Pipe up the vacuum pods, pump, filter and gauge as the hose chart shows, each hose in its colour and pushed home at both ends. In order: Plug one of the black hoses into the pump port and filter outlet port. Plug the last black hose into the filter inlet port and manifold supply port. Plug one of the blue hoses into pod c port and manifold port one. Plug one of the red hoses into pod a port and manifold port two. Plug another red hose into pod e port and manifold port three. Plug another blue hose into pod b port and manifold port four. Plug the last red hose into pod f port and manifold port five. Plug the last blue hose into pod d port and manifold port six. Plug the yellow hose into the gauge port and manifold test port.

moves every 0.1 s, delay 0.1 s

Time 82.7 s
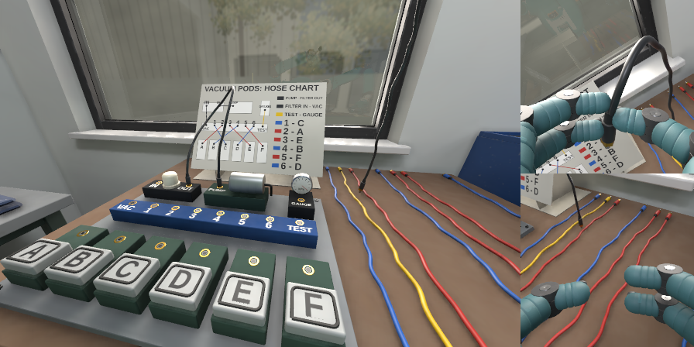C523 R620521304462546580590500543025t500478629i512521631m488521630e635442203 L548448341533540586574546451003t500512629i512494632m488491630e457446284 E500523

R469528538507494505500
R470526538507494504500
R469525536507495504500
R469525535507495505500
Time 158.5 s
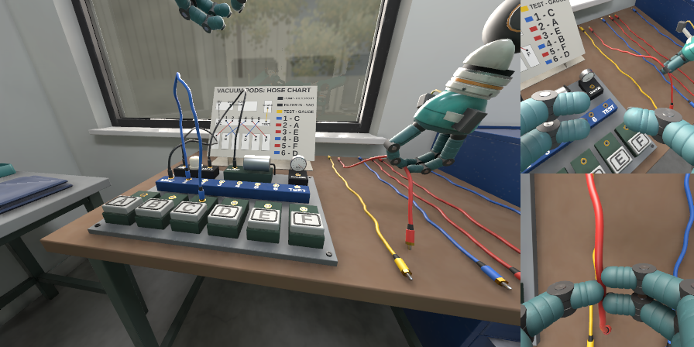C523 R575530335484594531598519494000t500489630i512504631m488504631e622457256 L494472330565558549565492424025t500521630i512479631m488480631e396475276 E500523

R505472506515493504500e512490478 L554505503499503493500
R504472508515493502500 L553506503500503493500
R502471510515493500500 L553508503499503494500
R501472512514492498500 L553508503499503494500
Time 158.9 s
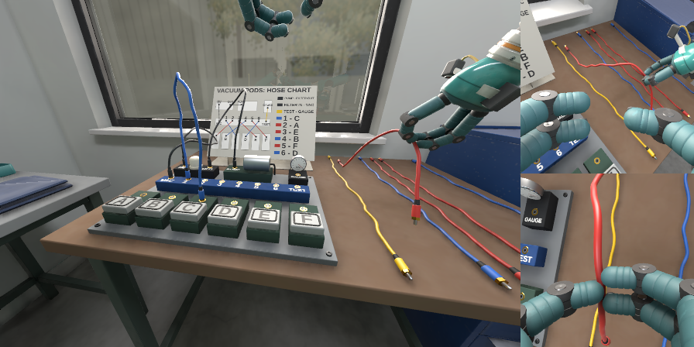C523 R576517338475583549597523509000t500489630i512504631m488504631e628453247 L518473331572552545560485421025t500521630i512479631m488480631e413478284 E500523

R501472514514492497500m500494497 L554508503500503493500
R501473515515492496500 L552510503500503494500
R500472515515492496500 L549512503499503494500
R501471516515492496500 L546517503499502494500
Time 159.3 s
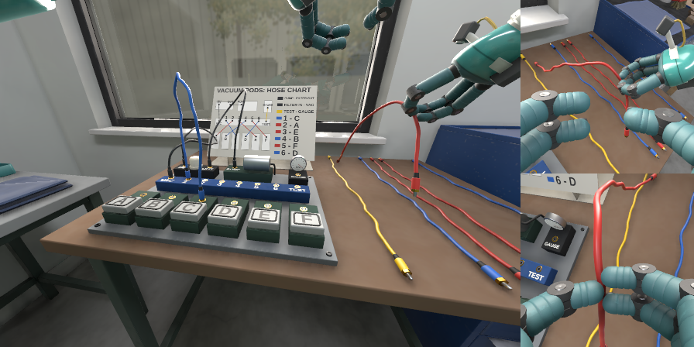C523 R577504344472572563596515525000t500489630i512504631m488503631e629451243 L541477332579546541554479419025t500521630i512479631m488480631e430482287 E500523

R501471516515492496500 L538525503500502495500
R501475514514493496500 L529532504500501497500
R500485509509496497500 L520540504
L514547503500500499500
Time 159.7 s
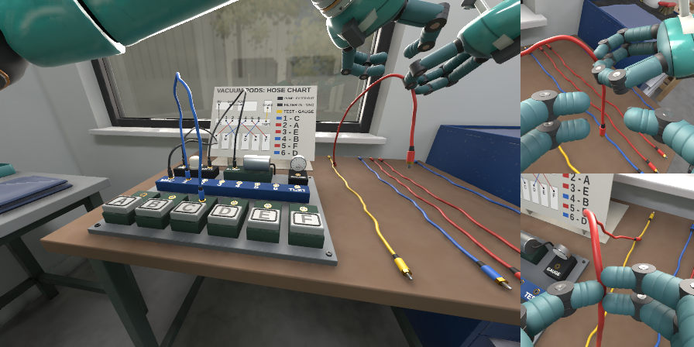C523 R577492351469559574593502538000t500489630i512504631m488503631e630451242 L558487333583541538550475417025t500521630i512479631m488480631e443488287 E500523

R499499500 L510553503
L507550503
R500500500 L503532502
hold
